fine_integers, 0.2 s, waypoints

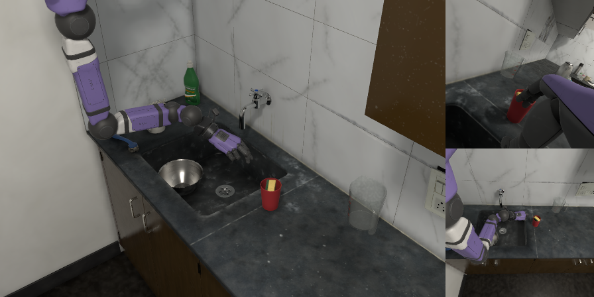R 411 -254 985, 35 -19 -92, 22 -93 28, 60, tips 15 9 122, 24 86 123, 6 84 123, -9 31 78, -18 32 70. Base. Camera -428 -1358 2039, 46 67 -59, 81 -58 -3
41051,-25374,98548,28269,3989,4796,6033,1535,941,12216,2366,8553,12311,608,8395,12296,-893,3138,7830,-1833,3184,7013,0,0,0

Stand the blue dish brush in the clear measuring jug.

39976,-20224,98130,27912,5316,5547,4935,1535,1526,12215,2367,7882,12327,610,7987,12289,-906,3137,7765,-1782,3201,7043,-1,-2,0
